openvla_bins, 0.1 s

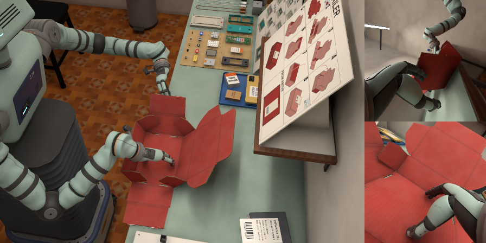R -85 137 1349, 10 39 92, 99 8 -14, 81, tips 13 -7 103, 18 90 104, 3 90 105. L -54 -92 1468, 37 92 14, 12 -20 97, 57, tips 13 -4 104, 18 -75 105, 4 -74 106. Base. Camera 1935, -1 -64 -76

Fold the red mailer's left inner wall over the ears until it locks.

128 123 121 128 128 128 250 128 128 128 128 128 128 128 128 128 128 128 128 128 128 128 182 128 128 128 128 128 128 128 128 128 128 128 128
